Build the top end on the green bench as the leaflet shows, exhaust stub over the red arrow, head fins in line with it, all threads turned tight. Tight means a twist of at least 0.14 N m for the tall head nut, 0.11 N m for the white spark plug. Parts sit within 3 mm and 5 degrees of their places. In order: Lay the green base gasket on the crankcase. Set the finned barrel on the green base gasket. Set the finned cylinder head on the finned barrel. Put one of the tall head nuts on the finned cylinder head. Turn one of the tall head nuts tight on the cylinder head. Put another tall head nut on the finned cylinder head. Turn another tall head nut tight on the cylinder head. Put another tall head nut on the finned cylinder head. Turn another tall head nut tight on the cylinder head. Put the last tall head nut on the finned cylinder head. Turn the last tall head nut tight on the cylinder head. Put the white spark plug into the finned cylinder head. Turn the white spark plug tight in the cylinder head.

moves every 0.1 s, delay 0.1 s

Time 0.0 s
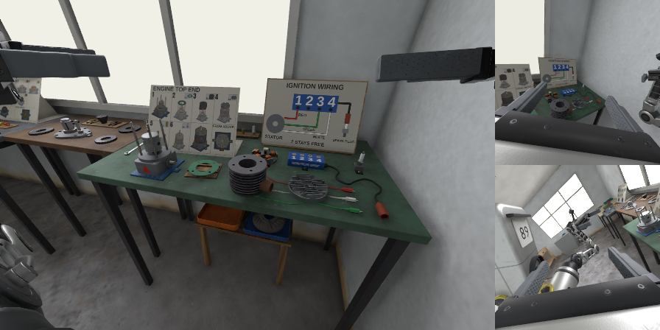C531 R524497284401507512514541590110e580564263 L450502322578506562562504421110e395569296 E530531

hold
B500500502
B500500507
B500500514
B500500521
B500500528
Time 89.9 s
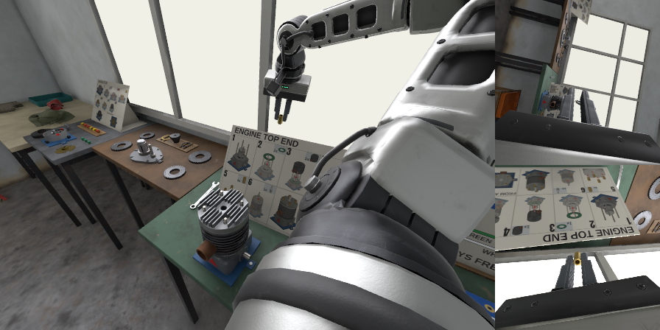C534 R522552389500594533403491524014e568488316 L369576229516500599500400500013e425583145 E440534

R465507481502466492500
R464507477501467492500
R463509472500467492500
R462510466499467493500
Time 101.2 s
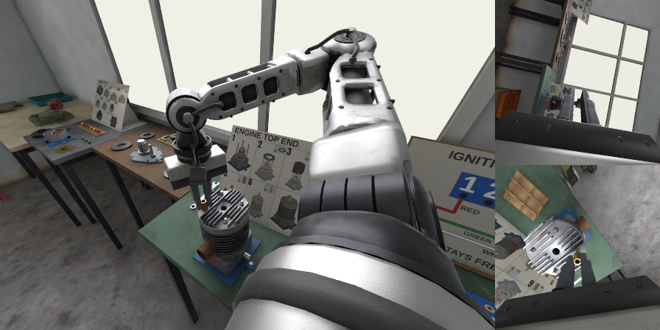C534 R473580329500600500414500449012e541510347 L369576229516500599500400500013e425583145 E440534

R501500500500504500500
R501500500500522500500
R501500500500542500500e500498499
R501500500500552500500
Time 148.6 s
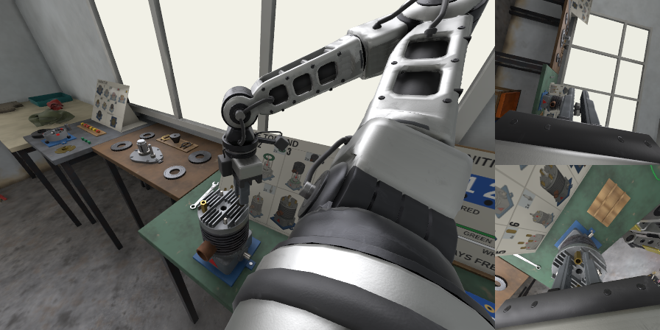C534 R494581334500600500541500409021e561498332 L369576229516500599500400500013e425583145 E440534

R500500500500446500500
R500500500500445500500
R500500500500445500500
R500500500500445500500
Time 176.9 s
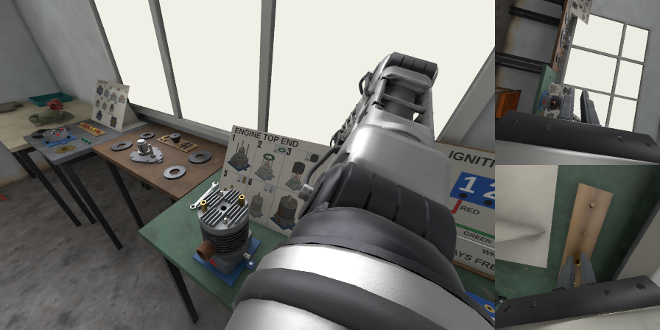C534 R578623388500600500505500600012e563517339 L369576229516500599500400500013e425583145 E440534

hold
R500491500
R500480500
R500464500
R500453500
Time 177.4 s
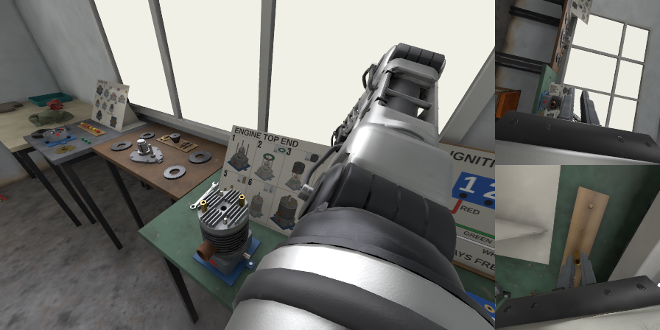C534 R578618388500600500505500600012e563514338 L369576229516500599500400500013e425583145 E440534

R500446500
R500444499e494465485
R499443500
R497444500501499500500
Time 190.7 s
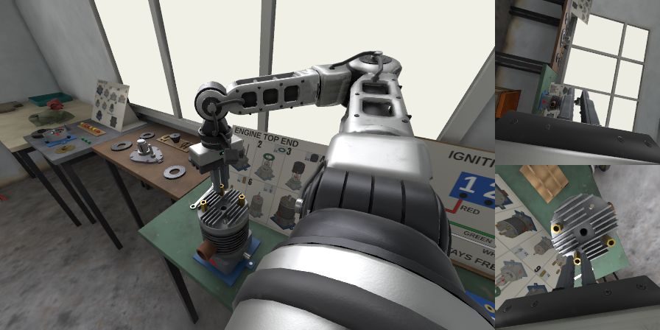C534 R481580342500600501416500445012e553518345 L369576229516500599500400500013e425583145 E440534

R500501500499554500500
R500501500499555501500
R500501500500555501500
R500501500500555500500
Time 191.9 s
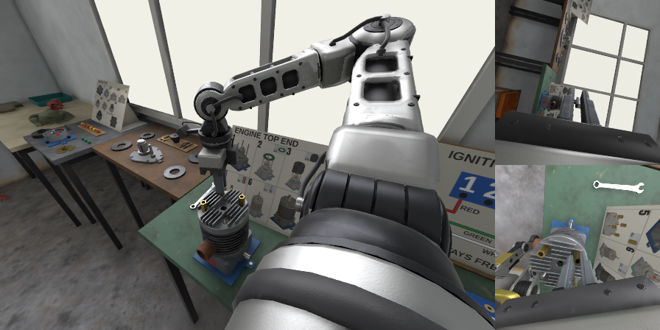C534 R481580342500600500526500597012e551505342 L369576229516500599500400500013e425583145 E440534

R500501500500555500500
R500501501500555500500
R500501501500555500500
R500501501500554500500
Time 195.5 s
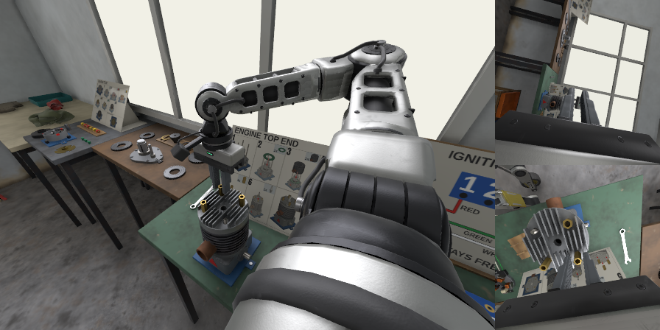C534 R481581342500600501412499548021e553514344 L369576229516500599500400500013e425583145 E440534

R500500500500445500500
R500500500500445500500
R500500500500445500500
R500500500500445500500
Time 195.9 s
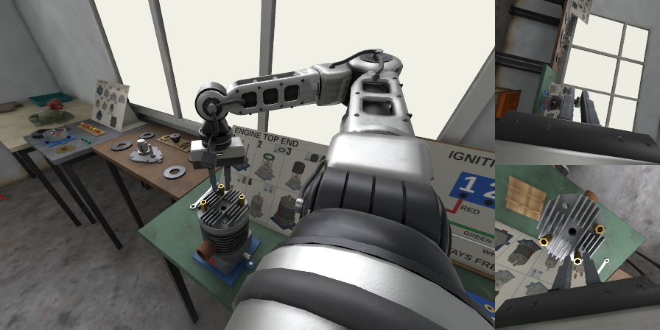C534 R481581342500600500405500470021e553517345 L369576229516500599500400500013e425583145 E440534

R500500500500449500500
R500500500501468500500
R500500500501488500500
R500500500
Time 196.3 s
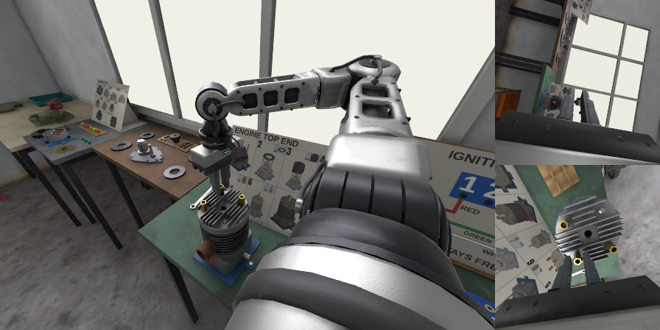C534 R481581342499600501437500422021e554520345 L369576229516500599500400500013e425583145 E440534

R500500500500500499487
hold
hold
hold
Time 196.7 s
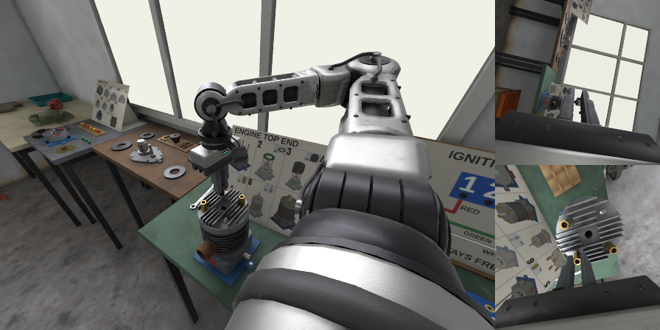C534 R481581342500600501438501422012e553518345 L369576229516500599500400500013e425583145 E440534

R500500500500504500495
R500500500500523501504
R500500500500543501500
R500500500499552500500
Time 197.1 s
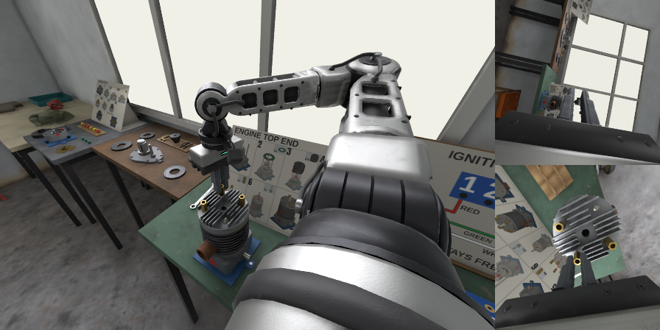C534 R481581342500600501422500438012e553518345 L369576229516500599500400500013e425583145 E440534

R500500500499554500500
R500500500500555500500
R500500500500555501500
R500500500500555501500
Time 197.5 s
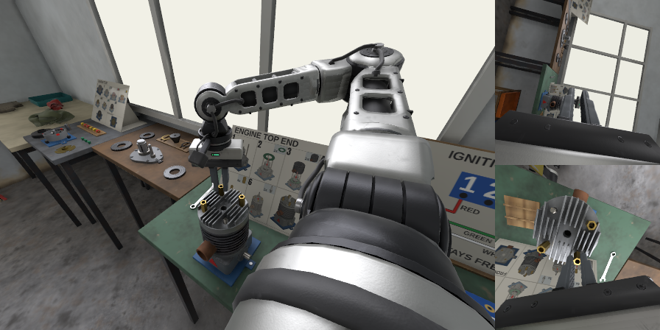C534 R481581342500600500401500512012e553515344 L369576229516500599500400500013e425583145 E440534

R500500500500555500500
R500500500500555500500
R500500500500554501500e500495498
R500500500500554501500
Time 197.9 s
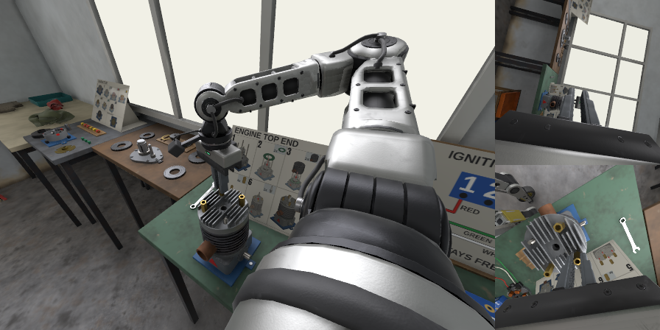C534 R481581342500600501440499580012e552511343 L369576229516500599500400500013e425583145 E440534

R500500500500555500500
R500500500499555500500
R500500500499555501500
R500500500500555500500
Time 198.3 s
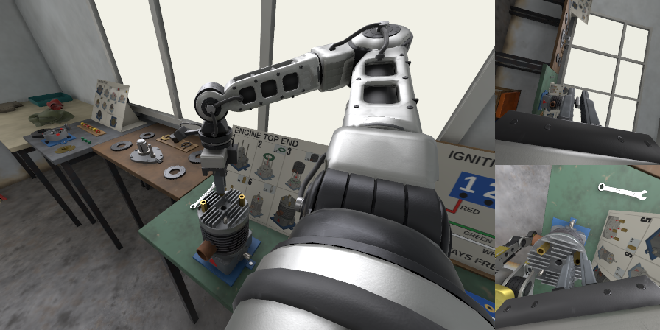C534 R481581342500600500516500599012e551508342 L369576229516500599500400500013e425583145 E440534

R500500500500555500500
R500500500500555500500
R500500500500554500500
R500501500500554500500
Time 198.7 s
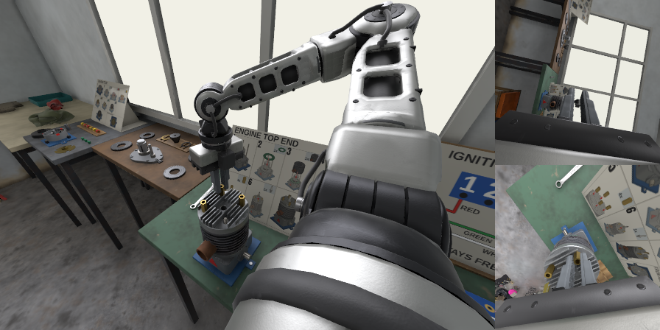C534 R481581342500600500582500557012e550502340 L369576229516500599500400500013e425583145 E440534

R500501500500555500500
R500501500500555501500
R500501500500555501500
R500501500499555500500
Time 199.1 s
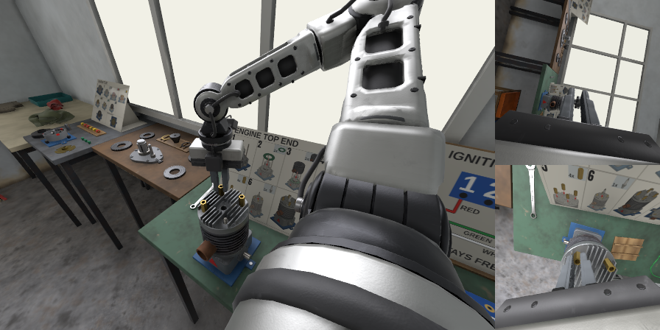C534 R481581342500600501598501480012e547495338 L369576229516500599500400500013e425583145 E440534

R500501500499554500500
R500501500500554500500
R500501500500551500510
R500501500500533500509
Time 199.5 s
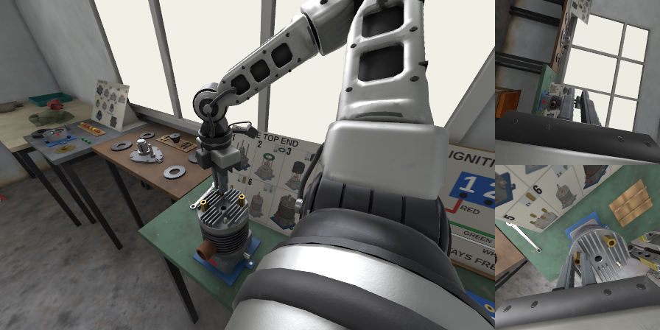C534 R481581342500600501554500416012e542488334 L369576229516500599500400500013e425583145 E440534

hold
hold
hold
R500499500500500501500
hold
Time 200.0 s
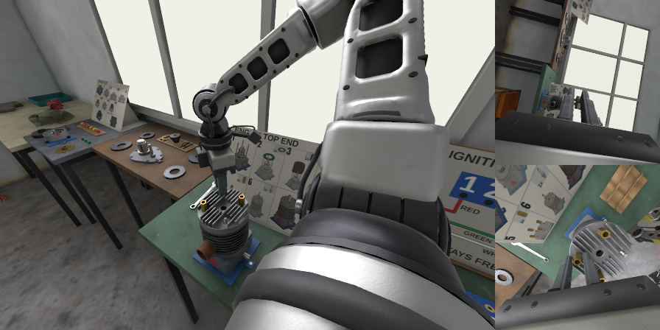C534 R481581342500600501537500407021e540485332 L369576229516500599500400500013e425583145 E440534

R500500501500500500500
hold
hold
R500500500500478500500
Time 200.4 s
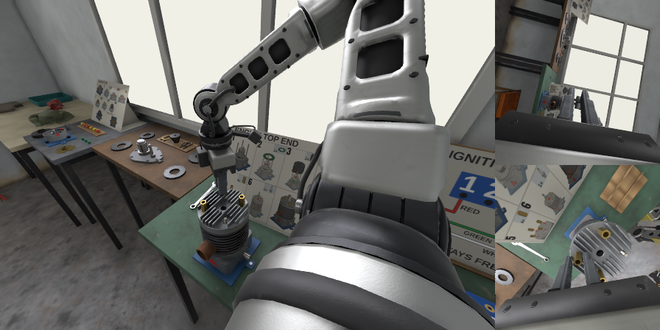C534 R481581342500600500536501407021e540485332 L369576229516500599500400500013e425583145 E440534

R500500499500455500500
R500500500500446500500
R500500500501445500500
R500500500501445500500
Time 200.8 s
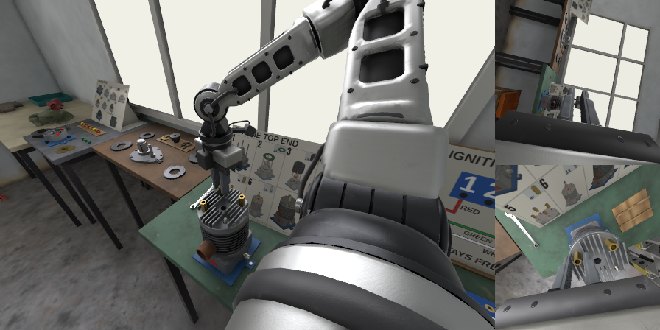C534 R481581342500600500578500437021e544490335 L369576229516500599500400500013e425583145 E440534

R500500500500445499500
R500500500500446499500
R500500500500446500500
R500500500501445500500
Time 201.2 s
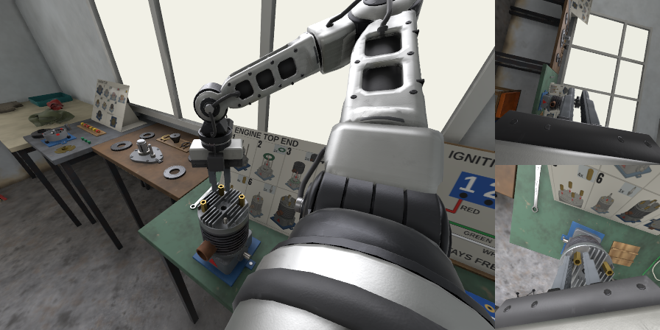C534 R481581342500600500599500512021e548498339 L369576229516500599500400500013e425583145 E440534

R500500500501445500500
R500501500500445500500
R500500500500445500500
R500500500500446500500
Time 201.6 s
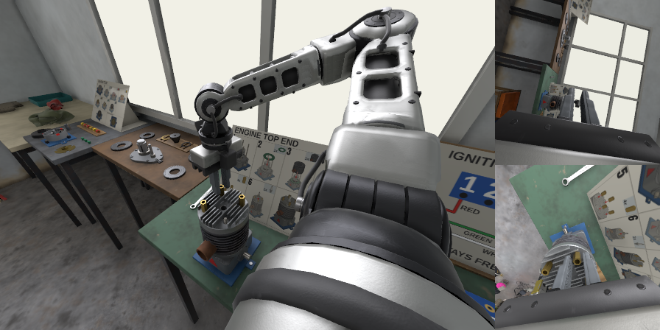C534 R481581342500600501560500580021e551505341 L369576229516500599500400500013e425583145 E440534

R500500500500446500500
R500500500500445499500
R500500500501445500500
R500500500501445500500
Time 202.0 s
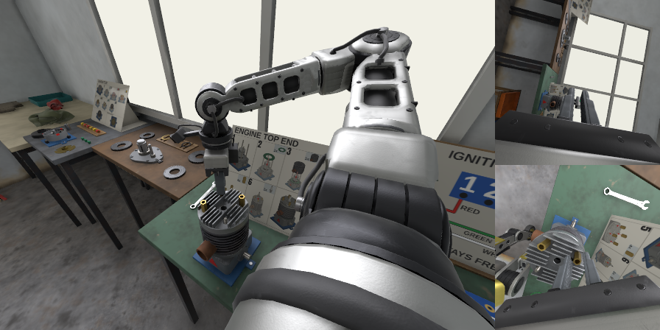C534 R481581342500600500483500599021e552510343 L369576229516500599500400500013e425583145 E440534

R500500500500445500500
R500500500500446499500
R500501500500446499500
R500500500500445500500
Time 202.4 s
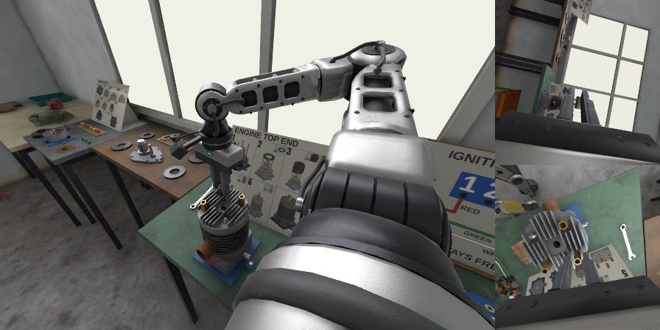C534 R481581342500600500418500557021e553515344 L369576229516500599500400500013e425583145 E440534

R500500500500445500500
R500500500500445500500
R500500500501445500500
R500500500501445500500
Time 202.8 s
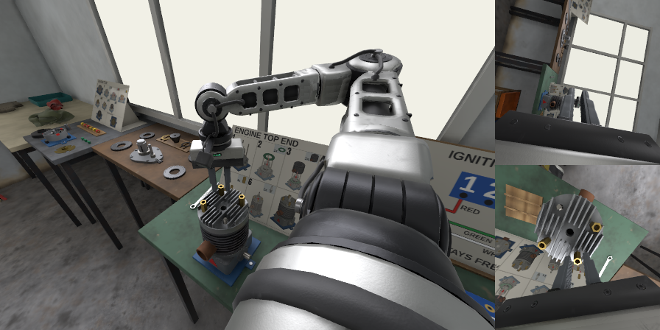C534 R481581342500600500402500479021e553518345 L369576229516500599500400500013e425583145 E440534

R500500500500449500500
R500500500500468499500
hold
R500500500500498500500
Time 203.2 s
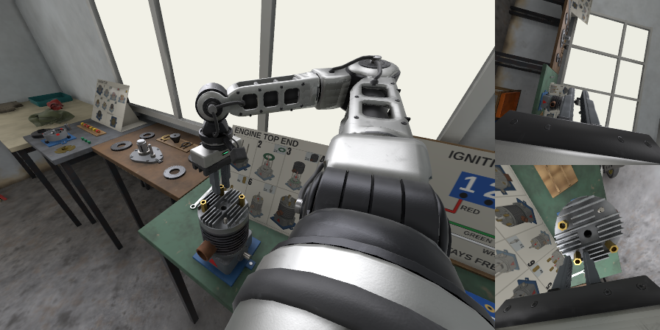C534 R481581342500600500436500423021e553519345 L369576229516500599500400500013e425583145 E440534

R500500500500500500487
hold
hold
hold
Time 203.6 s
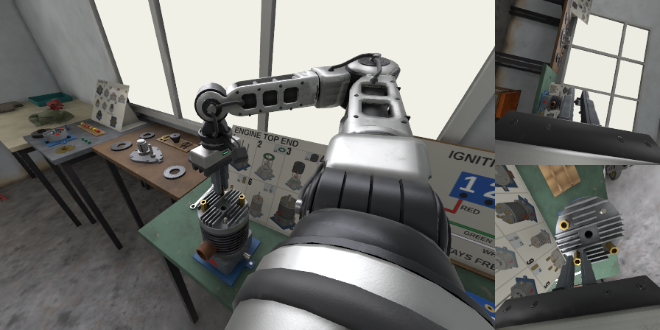C534 R481581342500600500438500422013e553519345 L369576229516500599500400500013e425583145 E440534

R500500500500504500500
R500500500500522501495
R500500500500542501504
R500500500500553500500
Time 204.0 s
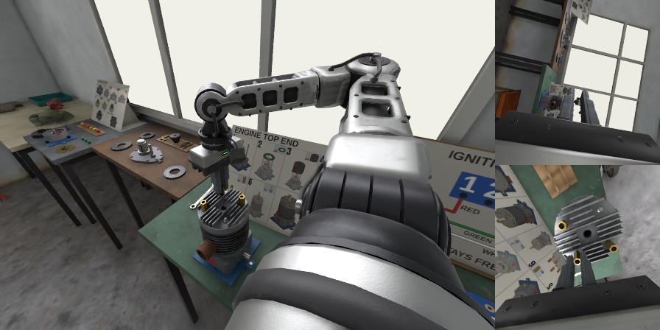C534 R481581342500600501428500431012e553519345 L369576229516500599500400500013e425583145 E440534

R500500500499555500500
R500500500499555501500
R500500500500554501500
R500500500500554500500
